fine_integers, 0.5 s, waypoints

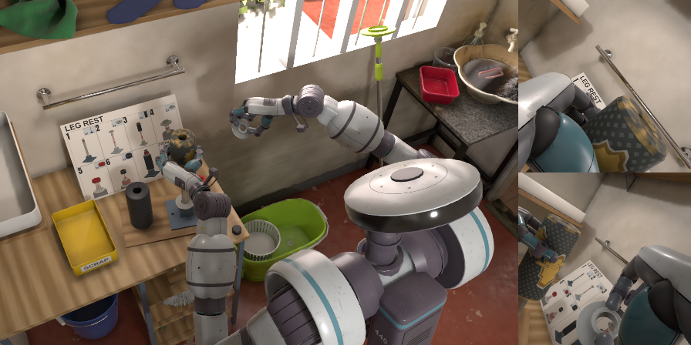R 731 -67 1145, 28 40 -87, 55 68 49, 17, tips 25 32 133, 26 83 135, 8 56 78. L 731 149 1140, 82 -54 -17, -55 -84 1, 68, tips 27 -11 153, 29 -99 154, 5 -101 154. Base. Camera -284 594 2348, 52 -39 -76, -52 -85 8
73054,-6716,114494,9564,27476,7373,1742,2460,3177,13322,2581,8316,13517,842,5603,7836,73122,14870,114021,20625,-6097,17356,6845,2676,-1081,15328,2940,-9869,15430,519,-10064,15402,0,0,0

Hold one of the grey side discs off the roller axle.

73192,-11613,114467,9565,26758,8046,231,2459,3632,13119,2677,7568,13219,844,5543,7866,73188,15018,120610,20676,-6179,17369,5325,2725,-4983,14722,2889,-7334,14956,597,-8736,15126,0,-10,-1
